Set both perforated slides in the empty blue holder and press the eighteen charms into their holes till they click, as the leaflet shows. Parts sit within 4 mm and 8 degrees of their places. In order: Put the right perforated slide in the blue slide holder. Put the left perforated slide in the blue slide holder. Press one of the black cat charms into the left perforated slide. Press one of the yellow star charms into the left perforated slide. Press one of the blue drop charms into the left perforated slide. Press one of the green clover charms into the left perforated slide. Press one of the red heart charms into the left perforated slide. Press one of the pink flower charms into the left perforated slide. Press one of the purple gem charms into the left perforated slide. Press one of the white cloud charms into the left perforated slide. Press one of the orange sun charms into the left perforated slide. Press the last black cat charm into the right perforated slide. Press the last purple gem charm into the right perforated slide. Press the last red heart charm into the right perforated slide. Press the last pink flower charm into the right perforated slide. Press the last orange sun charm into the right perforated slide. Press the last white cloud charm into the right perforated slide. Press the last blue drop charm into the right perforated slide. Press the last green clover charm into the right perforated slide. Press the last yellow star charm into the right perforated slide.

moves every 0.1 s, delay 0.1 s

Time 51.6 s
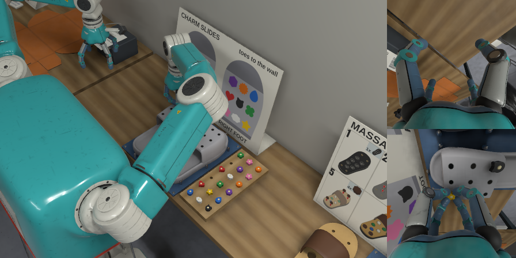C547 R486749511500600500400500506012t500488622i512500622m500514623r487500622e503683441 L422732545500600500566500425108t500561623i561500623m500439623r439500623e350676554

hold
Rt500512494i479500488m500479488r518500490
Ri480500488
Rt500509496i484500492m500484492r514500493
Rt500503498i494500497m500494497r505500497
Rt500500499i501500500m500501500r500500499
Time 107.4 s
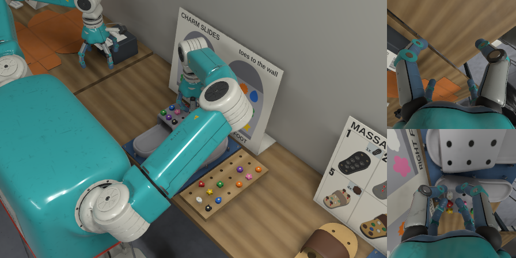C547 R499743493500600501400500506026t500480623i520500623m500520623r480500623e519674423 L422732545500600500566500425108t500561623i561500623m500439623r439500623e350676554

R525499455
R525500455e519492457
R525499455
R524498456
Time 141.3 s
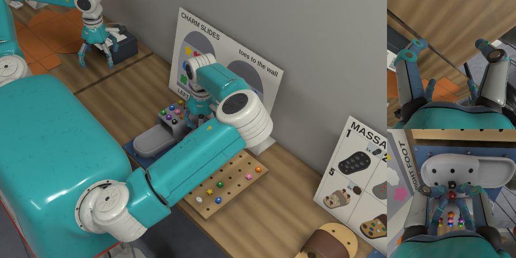C547 R506744477500600501400500503027t500480623i519500623m500521623r480500623e526670410 L422732545500600500566500425108t500561623i561500623m500439623r439500623e350676554

R536497465499501500500
R538499464
R538500464500501500500
R537505464e509503462
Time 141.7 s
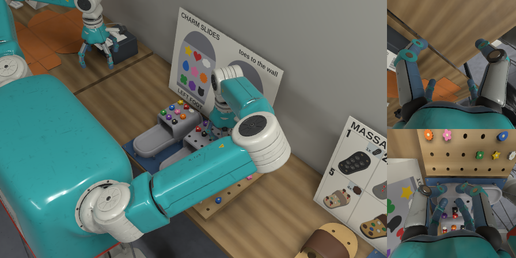C547 R523743463500600500400500505026t500480623i519500623m500520623r480500623e532671393 L422732545500600500566500425108t500561623i561500623m500439623r439500623e350676554

R535513466500501500500
R528525474
R520535481
R511534489
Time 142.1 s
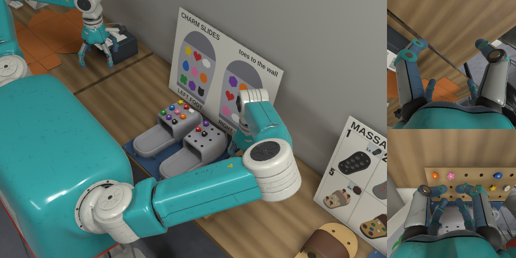C547 R536754451500600500400500506026t500480623i519500623m500520623r480500623e536677382 L422732545500600500566500425108t500561623i561500623m500439623r439500623e350676554

R504527495
R500518498
R499511499
R499506500
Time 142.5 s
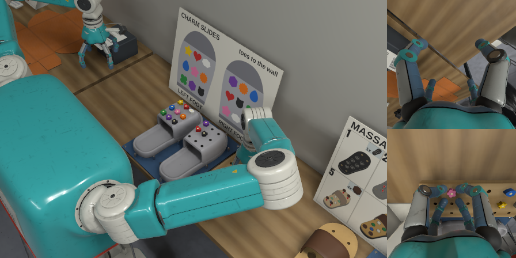C547 R537763450500600500400500505026t500480623i519500623m500520623r480500623e537681383 L422732545500600500566500425108t500561623i561500623m500439623r439500623e350676554

hold
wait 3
Rt500505500i495500500m500495500r505500500
hold
Rt500505500i495500500m500495500r505500500
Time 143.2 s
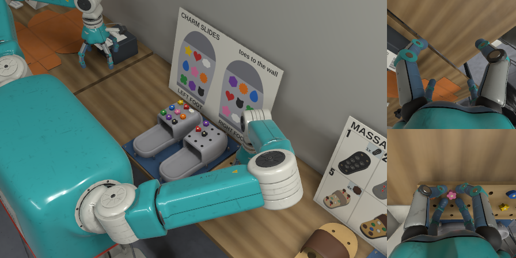C547 R537764450500600500400500505022t500482623i518500623m500518623r482500623e538682383 L422732545500600500566500425108t500561623i561500623m500439623r439500623e350676554

R500499499t500505500i495500500m500495500r505500500
Rt500505500i495500500m500495500r505500500
Rt500501500i497500499m500497499r503500499
Rt500504497i492500495m500492495r508500495
Rt500507495i489500493m500488493r511500493
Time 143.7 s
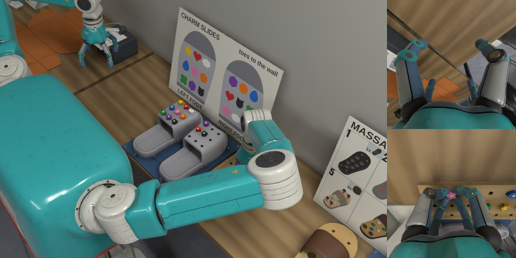C547 R537764450500600500400500505016t500486624i514500624m500515624r486500624e538682383 L422732545500600500566500425108t500561623i561500623m500439623r439500623e350676554

R499496500t500507496i490500494m500489494r510500494
R499490500t500506497i490500495m500490495r510500495
R499480500
R497470501
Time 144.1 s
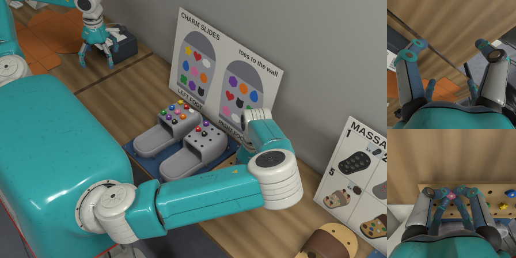C547 R537762450500600500400500506014t500487623i514500623m500514623r486500623e537680382 L422732545500600500566500425108t500561623i561500623m500439623r439500623e350676554

R490463505e493480501
R480461512
R471469518500499500500
R464481523
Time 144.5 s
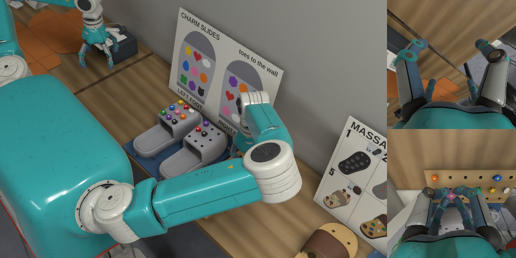C547 R531747453500600501400500505014t500487623i514500623m500514623r486500623e534672385 L422732545500600500566500425108t500561623i561500623m500439623r439500623e350676554

R460490526
R458496526
R457498526500499500500
R457499526
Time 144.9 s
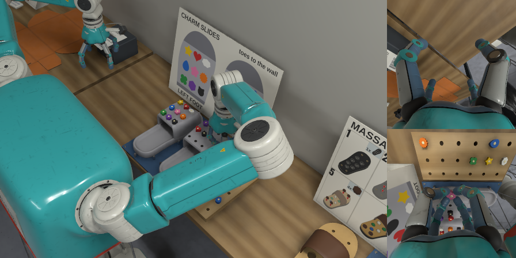C547 R513743464500600500400500504014t500487623i514500623m500514623r486500623e530669399 L422732545500600500566500425108t500561623i561500623m500439623r439500623e350676554

R460499525
R463499524
R472501518
R484505509e492500515
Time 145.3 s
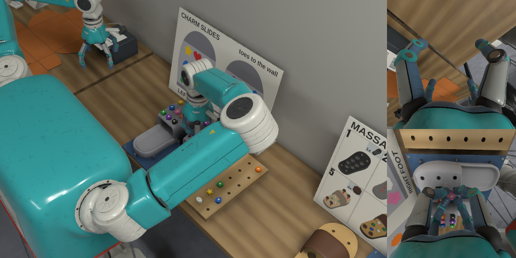C547 R497744475500600500400500504014t500487623i514500623m500514623r486500623e524668412 L422732545500600500566500425108t500561623i561500623m500439623r439500623e350676554

R494505503
R498502500500499500500
R499500500
hold
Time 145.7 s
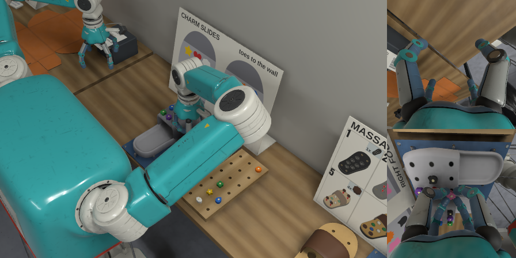C547 R494746476500600500400500503014t500487623i514500623m500514623r486500623e523669414 L422732545500600500566500425108t500561623i561500623m500439623r439500623e350676554

hold
hold
R500501499
R500503500
R500506500
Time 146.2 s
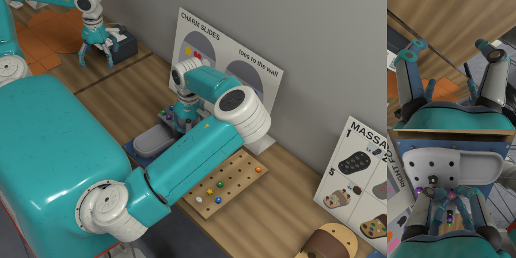C547 R494746476500600500400500503014t500487623i514500623m500514623r486500623e523669414 L422732545500600500566500425108t500561623i561500623m500439623r439500623e350676554

R500507499
R500504499
hold
Rr509501496
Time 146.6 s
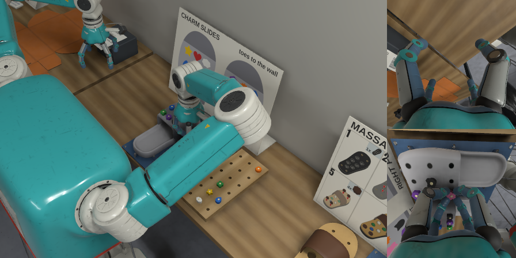C547 R494749476500600500400500503014t500487623i514500623m500514623r487500623e523670415 L422732545500600500566500425108t500561623i561500623m500439623r439500623e350676554

hold
R500500500t500507496i488501494m500487493r512501494
R500504500t500513492i479501488m500478487r520501488
R500508500t500518489i473501482m500472481r526501483
R499512499
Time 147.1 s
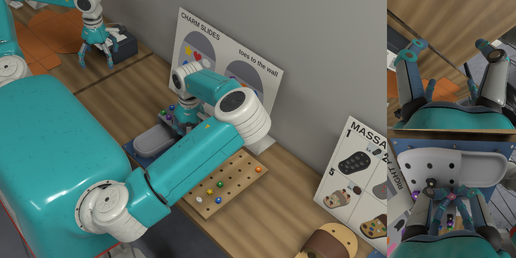C547 R494749476500600500400500503012t500488622i513500622m500514622r487500622e523670415 L421732545500600500566500425108t500561623i561500623m500439623r439500623e350676554

R499516499i473501482r525501484
Rm500473482r526500483
hold
R500505499
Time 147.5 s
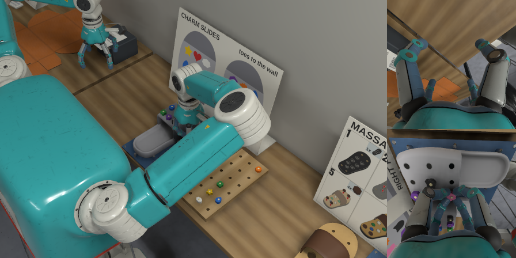C547 R494750476500600501400500503012t500488622i513500622m500514622r488500622e523671415 L421732544500600500566500425108t500561623i561500623m500439623r439500623e350676554

R500498499
R499498499
R499499499
R499499499
hold
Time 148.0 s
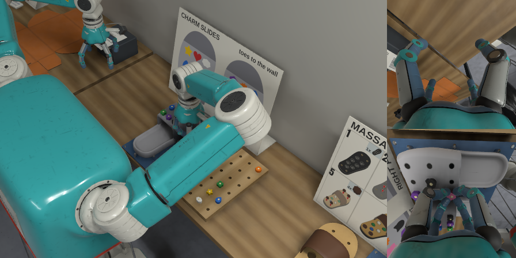C547 R494749476500600500400500503012t500488622i513500622m500514622r488500622e523671415 L422732545500600500566500425108t500561623i561500623m500439623r439500623e350676554

Rt500513492i479500487m500479487r520500487
Rt500505498i492500497m500492497r507500497
Rt500499500i501500500m500501500r499500500
Rt500498500i502500500m500502500r498500500
Rt500497500i503500500m500503500r497500500
Rt500497500i503500500m500503500r497500500
hold
Ri503500500m500501500
R500498500r498500500
R500493500
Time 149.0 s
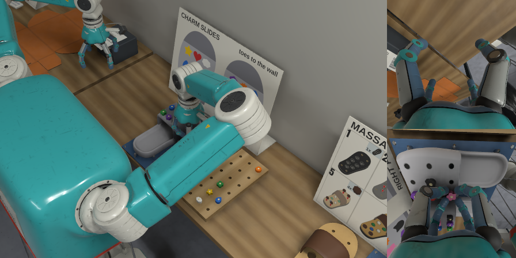C547 R494749476500600500400500503021t500484622i517500622m500518623r484500622e523671415 L422732545500600500566500425108t500561623i561500623m500439623r439500623e350676554

R501488499
R511484494t500498500m500501500r498500500
R524485489i501500501r498500501
R535490485500501500500t500498501
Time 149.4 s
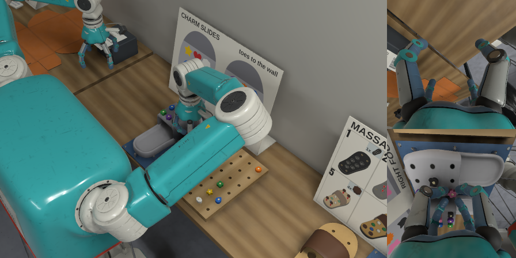C547 R498744475500600500400500503023t500482622i519500622m500519623r482500622e525669410 L421732545500600500566500425108t500561623i561500623m500439623r439500623e350676554

R543496482t500498501
R545499480500501500500m500501500
R546499479
R546499480
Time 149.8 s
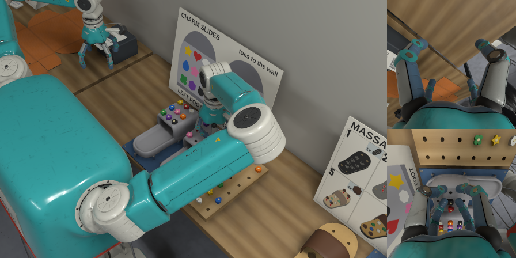C547 R516743467500600500400500504026t500480623i520500623m500520623r480500623e531671397 L422732545500600500566500425108t500561623i561500623m500439623r439500623e350676554

R546501481500501500500
R544508481
R541516482e507511485
R530527486e506513493
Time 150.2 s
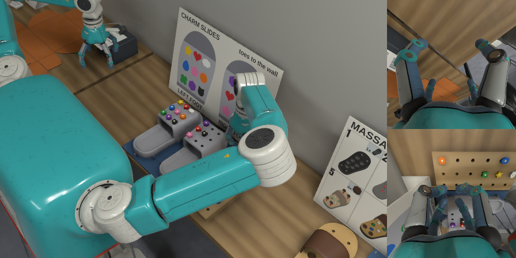C547 R537746460500600500400500505026t500480623i520500623m500520623r480500623e535675389 L422732545500600500566500425108t500561623i561500623m500439623r439500623e350676554

R519535491
R510533495
R504524498
R500515499
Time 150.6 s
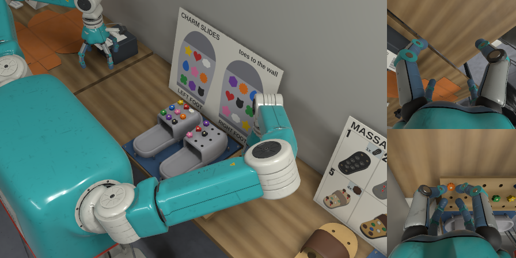C547 R544758456499600500400499505026t500480623i520500623m500520623r480500623e537681388 L422732545500600500566500425108t500561623i561500623m500439623r439500623e350676554

R499509499
R499505500
hold
hold
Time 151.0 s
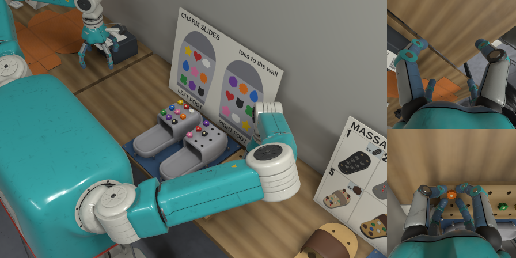C547 R544764456500600500400500505026t500480623i520500623m500520623r480500623e537684389 L422732545500600500566500425108t500561623i561500623m500439623r439500623e350676554

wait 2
Rt500505500i495500500m500496500r505500500
hold
Rt500505500i494500500m500496500r505500500
Rt500505500i494500500m500495500r505500500
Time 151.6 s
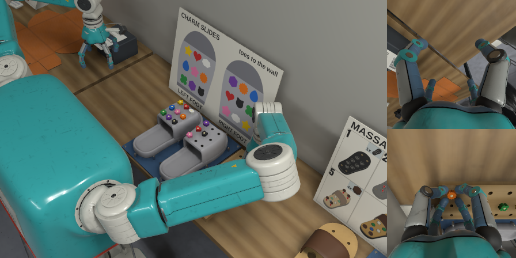C547 R544764456500600500400500505019t500484623i516500623m500517623r484500623e537684389 L422732545500600500566500425108t500561623i561500623m500439623r439500623e350676554

Rt500505500i494500500m500495500r505500500
Rt500501500i497500499m500499500r502500499
Rt500504497i492500495m500494496r507500496
Rt500507495i488500493m500489494r512500493
R500496499m500490495
R500490499r511500495
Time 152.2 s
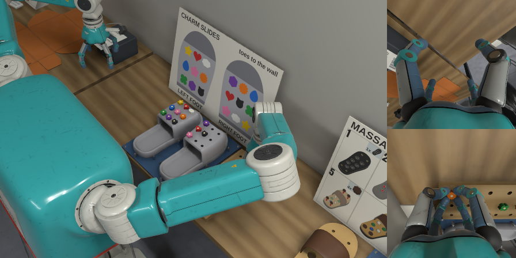C547 R544764456500600500400500505014t500487623i514500623m500515623r486500623e537683389 L422732545500600500566500425108t500561623i561500623m500439623r439500623e350676554

R498479501t500506497r510500495
R496467503
R490460508
R480461515
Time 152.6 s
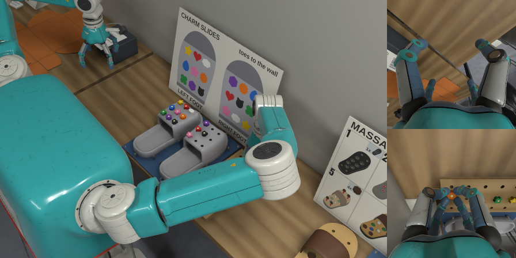C547 R543754457500600500400500505014t500487623i514500623m500515623r486500623e536678388 L422732545500600500566500425108t500561623i561500623m500439623r439500623e350676554

R470470524500499500500
R464482530
R460492532500499500500
R460497532500499500500e487494535
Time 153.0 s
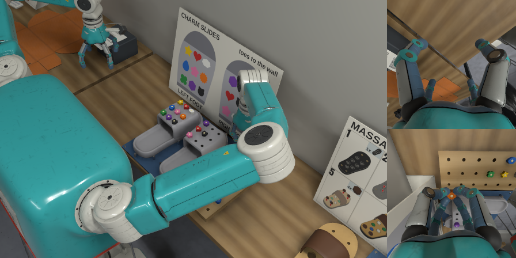C547 R530743468500600500400500504014t500487623i514500623m500515623r486500623e532673399 L422732545500600500566500425108t500561623i561500623m500439623r439500623e350676554

R461498531
R464498530500499500500
R472501522
R484505512
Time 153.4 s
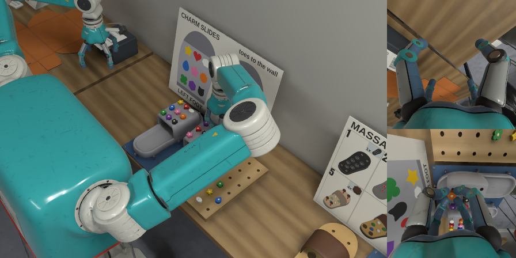C547 R514743481500600500400500503014t500487623i514500623m500515623r486500623e525672413 L422732545500600500566500425108t500561623i561500623m500439623r439500623e350676554

R493505504
R498503501
hold
hold
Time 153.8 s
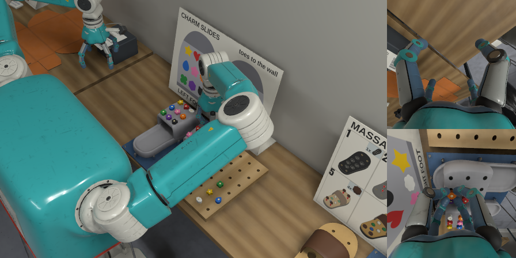C547 R511745483500600500400500503014t500487623i514500623m500515623r486500623e525673414 L422732545500600500566500425108t500561623i561500623m500439623r439500623e350676554

R499499499
hold
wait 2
R500500500
R501503500
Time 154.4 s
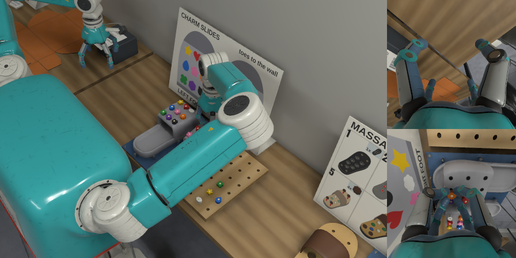C547 R511745483500600500400500503014t500487623i514500623m500515623r486500623e525673414 L422732545500600500566500425108t500561623i561500623m500439623r439500623e350676554

R501506499
R500507499
hold
hold
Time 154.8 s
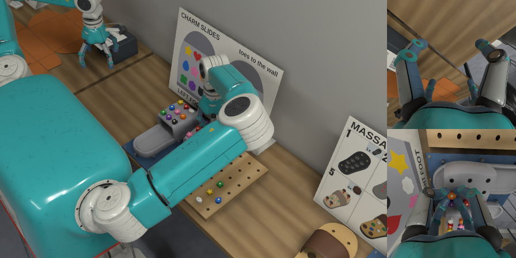C547 R511748483500600500400500503014t500487623i514500623m500515623r486500623e525675415 L422732545500600500566500425108t500561623i561500623m500439623r439500623e350676554

hold
R499504499t500510495i482500490m500484491r517500491
R499508499t500517490i474500482m500475484r526500483
R499512499t500518489i472500480m500474482r528500481
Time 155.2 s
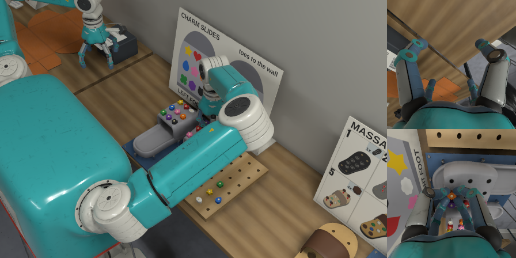C547 R511749483500600500400500503013t500487623i513500623m500514622r486500623e525675415 L422732545500600500566500425108t500561623i561500623m500439623r439500623e350676554

R499515499t500518489m500475483
R499515499t500519489r527500482
R499512499i473500482m500475484
R499505499
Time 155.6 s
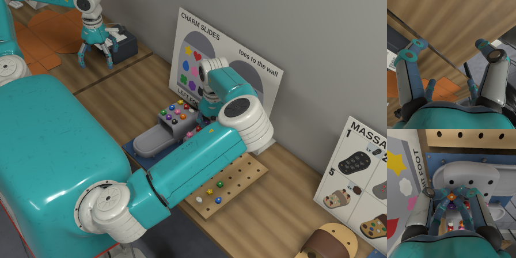C547 R511750483501600501400500503012t500488622i513500622m500513621r487500622e526676415 L421732544500600500566500425108t500561623i561500623m500439623r439500623e350676554

R499498499
R499497499
hold
hold
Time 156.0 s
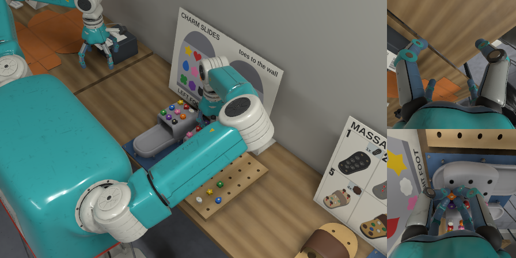C547 R511749483500600500400500503013t500488622i513500622m500514622r487500622e525675415 L422732545500600500566500425108t500561623i561500623m500439623r439500623e350676554

hold
Rt500514492i478500487m500480488r521500487
Rt500505498i492500497m500493497r508500497
Rt500499500i501500500m500501500r499500500
Rt500498500i502500500m500502500r498500500
Rt500497499i503500499m500503499r497500499
Rt500497500i503500500m500503500r497500500
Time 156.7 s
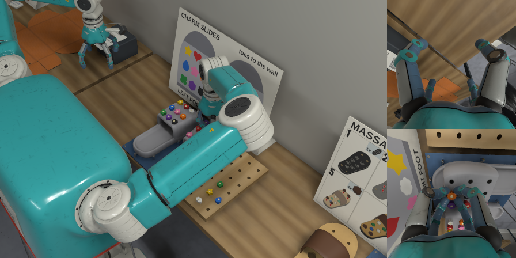C547 R511749483500600500400500503018t500485623i515500623m500516622r484500623e525675415 L422732545500600500566500425108t500561623i561500623m500439623r439500623e350676554

Rt500497500i503500500r497500500
Rt500497500i503500500
Rm500500501
R500493499
R499487497m500499500
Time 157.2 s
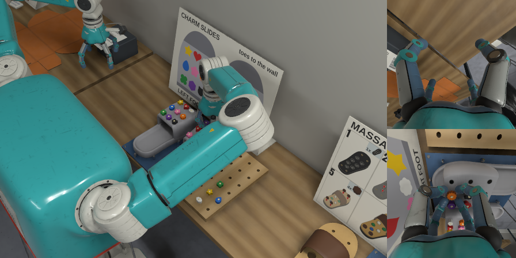C547 R511748483500600500400500503024t500481623i519500623m500519623r481500623e525675415 L422732545500600500566500425108t500561623i561500623m500439623r439500623e350676554

R496484486m500500499
R493486473m500501500
R491491461i501500500r499500500
R490496453500501500500t500499501
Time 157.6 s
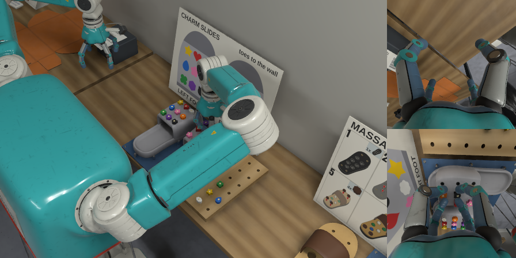C547 R509743475500600500400500503024t500481623i519500623m500518622r481500623e527671409 L422732545500600500566500425108t500561623i561500623m500439623r439500623e350676554

R489499450
R489499450500501500500
R489499450
R489500450500501501500m500501500e500493459
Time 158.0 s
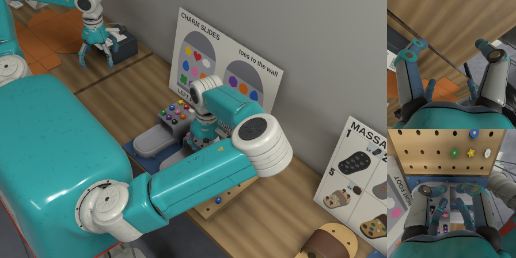C547 R505743451501600501400500504025t500480623i520500623m500519623r480500623e531666387 L422732545500600500566500425108t500561623i561500623m500439623r439500623e350676554

R490507452499501501500
R490515456499501500500
R493528467
R495536479
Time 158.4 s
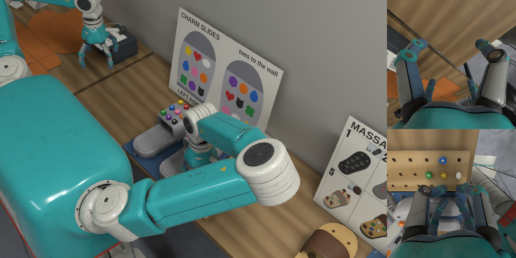C547 R501751433500600500400500505026t500480623i520500623m500520623r480500623e532667374 L422732545500600500566500425108t500561623i561500623m500439623r439500623e350676554

R497533490
R499525496 L499499500
R500516498
R499510499
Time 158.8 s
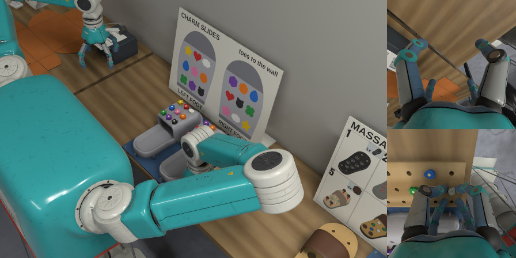C547 R501763430500600500400500505026t500480623i520500623m500520623r480500623e535674376 L421732545500600500566500425108t500561623i561500623m500439623r439500623e350676554

R500505500
hold
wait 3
Rt500506499i496500500m500496500r504500500
hold
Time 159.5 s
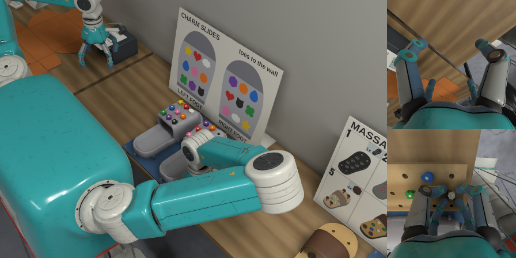C547 R501764430500600500400500505026t500480623i520500623m500520623r480500623e536675377 L421732545500600500566500425108t500561623i561500623m500439623r439500623e350676554

Ri496500500m500496500
Rt500504500i496500500m500495500r504500500
Rt500504500i496500500r504500500
Ri496500500m500495500r504500500
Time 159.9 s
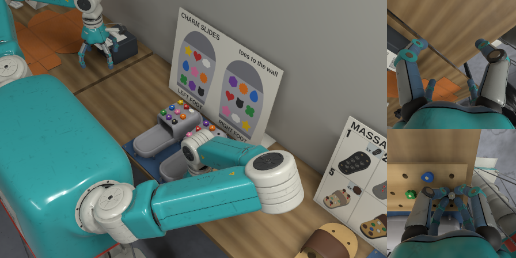C547 R501764430500600500400500505015t500487623i515500623m500515623r485500623e536675377 L421732545500600500566500425108t500561623i561500623m500439623r439500623e350676554

Rt500499500i495500500m500500499r504500500
Rt500501500i499500500m500498499r501500500
Rt500505498i494500497m500493497r505500497
Rt500508496i490500494m500488495r510500494
R499496500
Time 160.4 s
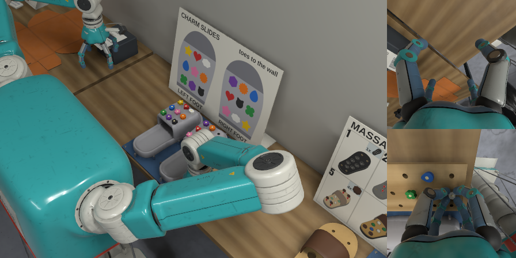C547 R501764430500600500400500505012t500488623i513500623m500514623r487500623e536675377 L421732545500600500566500425108t500561623i561500623m500439623r439500623e350676554

R499490500t500506497r509500496
R499479500r508500496e495487493
R499467501e491480490
R499461510e490479497
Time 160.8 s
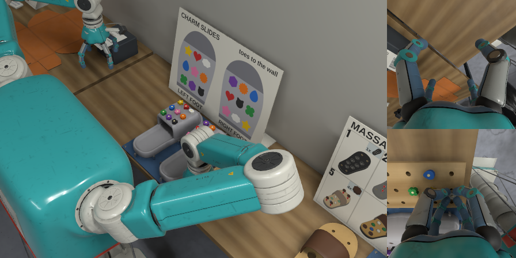C547 R501758430500600500400500506011t500489623i513500623m500513623r488500622e533670374 L422732545500600500566500425108t500561623i561500623m500439623r439500623e350676554

R499461523500499500500
R498469536 L500499500
R498483545500499500500
R498493550
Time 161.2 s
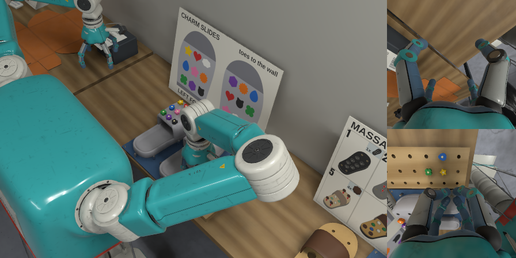C547 R500744442500600500400500504011t500489623i513500623m500513623r488500622e530664384 L421732545500600500566500425108t500561623i561500623m500439623r439500623e350676554

R497498551500499500500
R497499549
R497499545
R498501535501499500500e491504530
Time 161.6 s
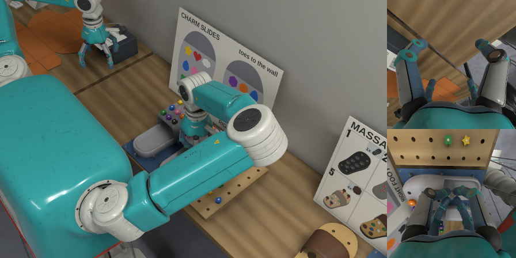C547 R499743463500600499400500503011t500489623i513500623m500513623r488500622e527667403 L422732545500600500566500425108t500561623i561500623m500439623r439500623e350676554

R499505519
R500505507i492500496m500489494
R500503502
hold
